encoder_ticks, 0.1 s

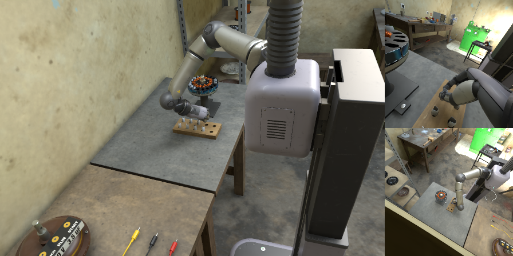R joints 103 43 34 95 106 91 53, 353 -326 863, -2 -55 -84, -100 3 0, 0, tips 13 30 104, 13 48 105, 5 37 54, -9 35 48. Torso joints 816. Base. Camera 27 625 1586, 30 -73 -61, -95 -30 -11
3221,2534,2433,3124,3249,3079,2656,0,13,30,104,13,48,105,5,37,54,-9,35,48,816,0,0,2048

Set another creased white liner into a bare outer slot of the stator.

3293,2484,2395,3246,3116,3103,2628,0,13,37,102,14,40,103,5,37,53,-8,35,47,816,0,0,2048
